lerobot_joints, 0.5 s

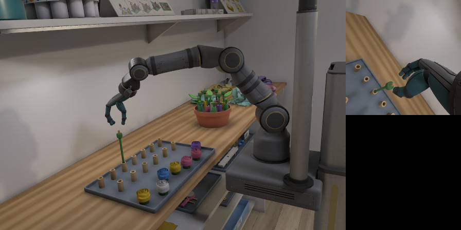R joints -26 28 14 69 -27 53 36, 538 301 207, 0 -1 -100, 98 20 -1, 31, tips 12 18 104, 20 61 106, 6 61 105. Torso joints 539. Base. Camera -167 1029 524, 51 -81 -30, -85 -51 -8
{"j1.pos": -26.3, "j2.pos": 28.0, "j3.pos": 13.7, "j4.pos": 68.6, "j5.pos": -27.2, "j6.pos": 52.7, "j7.pos": 35.6, "grip.pos": 38, "thumb_x.pos": 12.4, "thumb_y.pos": 17.7, "thumb_z.pos": 104.4, "index_x.pos": 20.0, "index_y.pos": 60.9, "index_z.pos": 105.6, "middle_x.pos": 5.6, "middle_y.pos": 61.2, "middle_z.pos": 105.5, "t1.pos": 538.6, "forward.pos": 0.0, "left.pos": 0.0, "turn_left.pos": 0.0}

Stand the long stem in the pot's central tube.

{"j1.pos": -26.4, "j2.pos": 28.3, "j3.pos": 13.4, "j4.pos": 70.4, "j5.pos": -27.5, "j6.pos": 51.0, "j7.pos": 36.5, "grip.pos": 38, "thumb_x.pos": 12.6, "thumb_y.pos": 17.7, "thumb_z.pos": 104.4, "index_x.pos": 19.9, "index_y.pos": 60.7, "index_z.pos": 105.6, "middle_x.pos": 5.5, "middle_y.pos": 60.7, "middle_z.pos": 105.4, "t1.pos": 538.6, "forward.pos": 0.0, "left.pos": 0.1, "turn_left.pos": 0.0}
